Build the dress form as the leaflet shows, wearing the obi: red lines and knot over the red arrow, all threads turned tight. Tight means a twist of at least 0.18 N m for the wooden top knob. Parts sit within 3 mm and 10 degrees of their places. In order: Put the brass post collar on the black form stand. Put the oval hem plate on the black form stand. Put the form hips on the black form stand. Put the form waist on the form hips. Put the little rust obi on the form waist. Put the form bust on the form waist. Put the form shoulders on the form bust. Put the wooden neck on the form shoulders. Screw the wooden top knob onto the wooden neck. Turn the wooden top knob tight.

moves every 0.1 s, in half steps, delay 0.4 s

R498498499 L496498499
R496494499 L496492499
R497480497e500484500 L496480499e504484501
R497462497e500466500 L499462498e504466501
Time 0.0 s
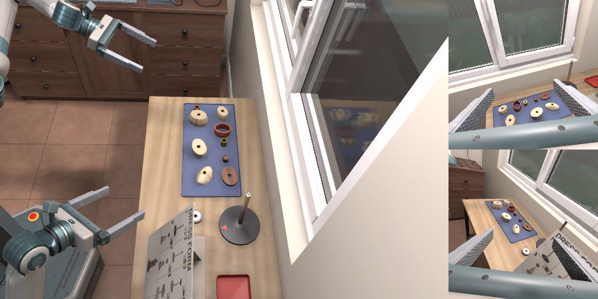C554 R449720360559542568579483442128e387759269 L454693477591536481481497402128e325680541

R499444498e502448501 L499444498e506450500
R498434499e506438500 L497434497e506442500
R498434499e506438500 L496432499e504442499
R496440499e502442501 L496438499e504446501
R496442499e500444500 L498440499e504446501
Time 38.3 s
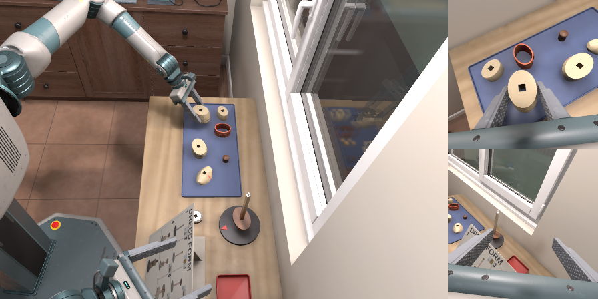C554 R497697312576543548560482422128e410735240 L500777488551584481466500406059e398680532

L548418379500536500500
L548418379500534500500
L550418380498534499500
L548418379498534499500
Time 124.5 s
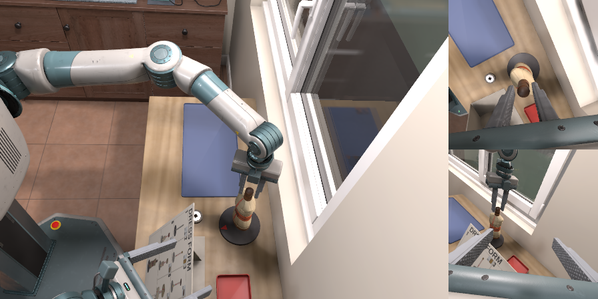C554 R497697311576543549560483422128e410735240 L537735378500600500599500490037e471660433

hold
L497496501500500500463
hold
L497498501
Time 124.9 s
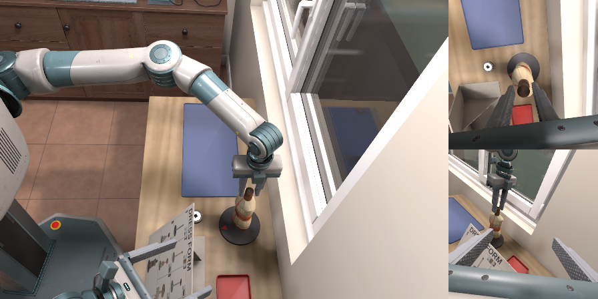C554 R497697311576543549560483422128e410735240 L537735378500600500600500507037e471660433

hold
L497498501500524500500
L497498501500568500500
L497498501500608500500
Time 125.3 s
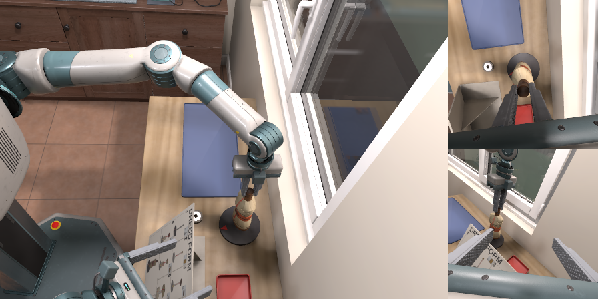C554 R497697311576543549560483422128e410735240 L537735378500600500600500507024e471660432

L497498503500632500500
L497498503498640499500
L495498502500644500500
L495498502500646500500
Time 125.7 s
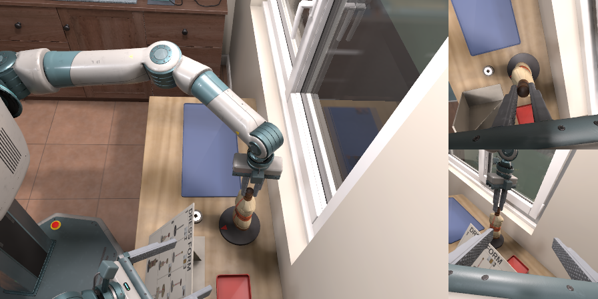C554 R497697311576543549560483422128e410735240 L537735378500600500598500478024e472660432

L495498502500646500500
L495498502500646500500
L495498502500646500500
L495498502500646500500
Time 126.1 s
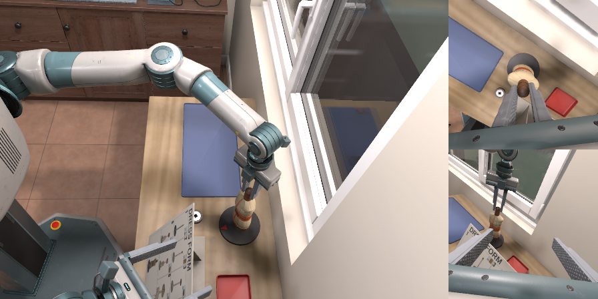C554 R497697311576543549560483422128e410735240 L537735378500600500554500416024e472662433

L495498502499646502500
L495498502499644502500
L495498502500644500500
L496498505500646500500
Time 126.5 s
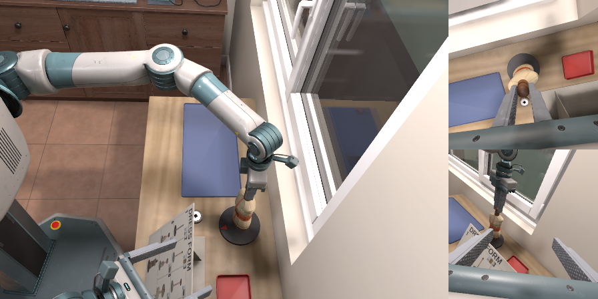C554 R497697311576543549560483422128e410735240 L537735378500600500475500403024e472664434

L496498505500646500500
L496498505502646501500
L496498505502646501500
L496498505502646501500
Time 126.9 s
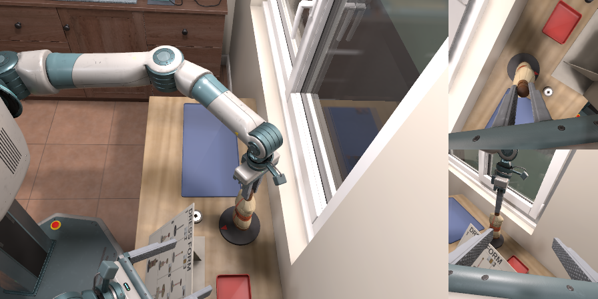C554 R497697311576543549560483422128e410735240 L537735378500600500413500451024e472665434

L497498503500646500500
L497498503500644500500
L497498503500644500500
L497498503500646500500
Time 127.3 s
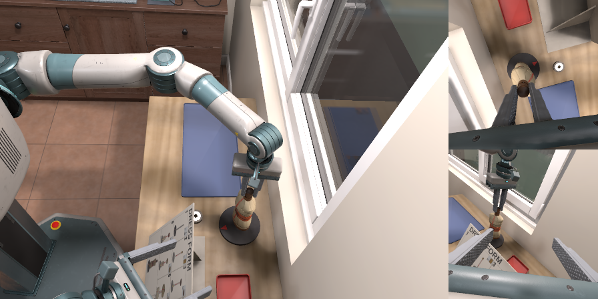C554 R497697311576543549560483422128e410735240 L537735378500600500404500529024e472666434

L498498504500646500500
L498498504500646500500e500500489
L498498504500646500500
L498498504500622500500
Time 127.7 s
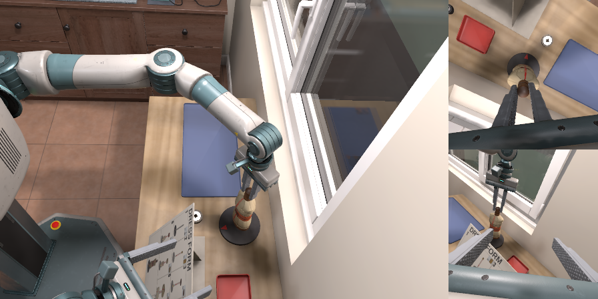C554 R497697311576543549560483422128e410735240 L537735378500600500464500593024e472667434

L497498503500578500500
hold
hold
hold
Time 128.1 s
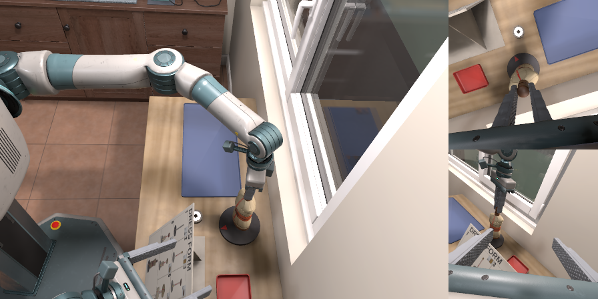C554 R497697311576543549560483422128e410735240 L537735378500600500532500595024e472667434

hold
L497498503501500498513
hold
hold
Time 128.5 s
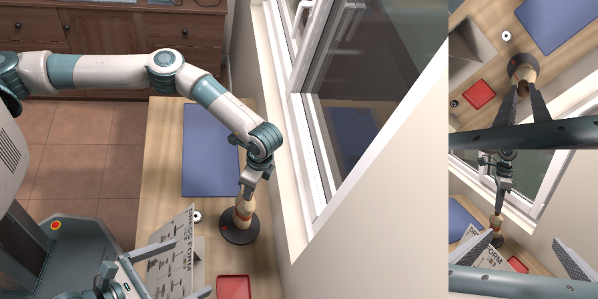C554 R497697311576543549560483422128e410735240 L537735378500600500546500589024e472667434

hold
L497498501500494500500
L497498501500456500500
L497498501500412500500
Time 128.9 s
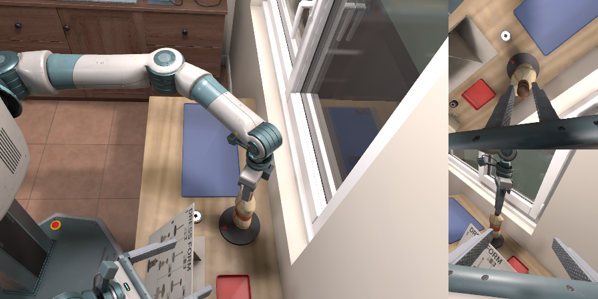C554 R497697311576543549560483422128e410735240 L537735378500600500546500589037e472667434

L497498501500378500500
L498498504498362499500
L498498504498356499500
L498498504498354499500
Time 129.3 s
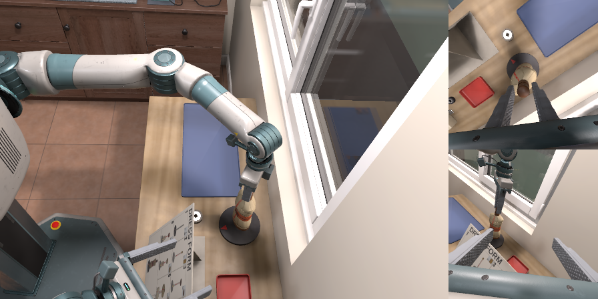C554 R497697311576543549560483422128e410735240 L537735378500600500529500596037e472667434

L497498503500354500500
L497498501500356500500
L497498501500356500500
L497498501498354499500
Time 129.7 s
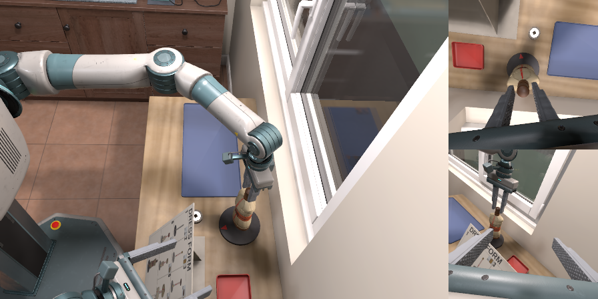C554 R497697311576543549560483422128e410735240 L537735378500600500453500588037e472667434

L497498503498354499500
L497498503498354499500
L497498503498354499500
L497498503500354500500e500494489
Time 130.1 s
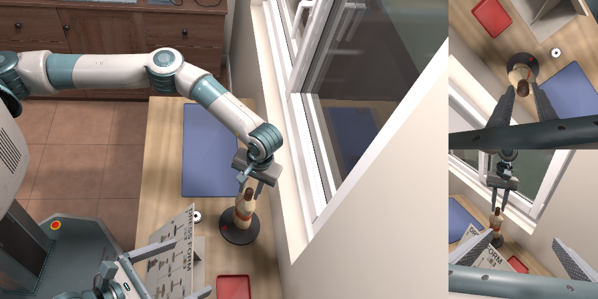C554 R497697311576543549560483422128e410735240 L537735378500600501404500527037e472666433

L497498503500354500500
L497496501500356500500
L497496501500356500500
L498498504500356500500
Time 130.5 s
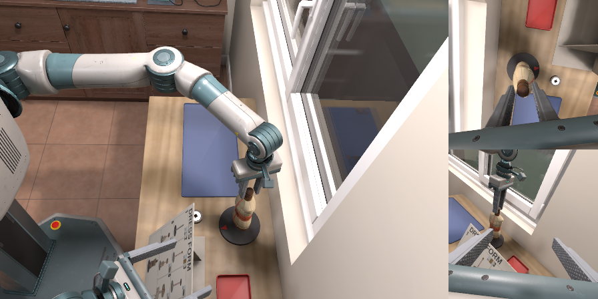C554 R497697311576543549560483422128e410735240 L537735378500600500414500449037e472665434

L497498503500354500500
L497498503500354500500
L497498501501354498500
L497498501501354498500
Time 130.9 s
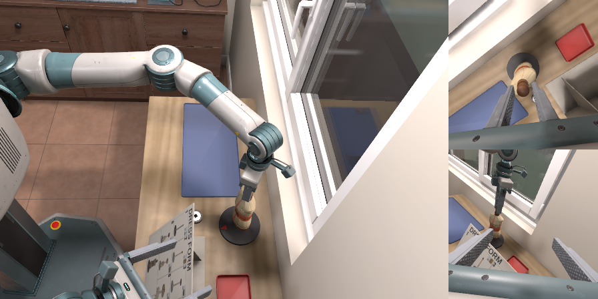C554 R497697311576543549560483422128e410735240 L537735378500600500477500403037e472664433

L497498501500354500500e499492487
L497498503500354500500
L497498503500354500500
L497498503500362500500
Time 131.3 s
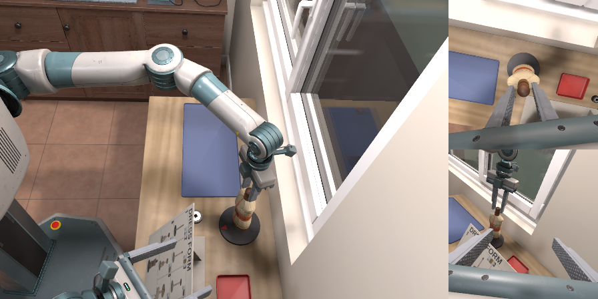C554 R497697311576543549560483422128e410735240 L537735378500600500555500417037e472663433

L497498503500400500500
hold
L497498501500478500500
L497498501
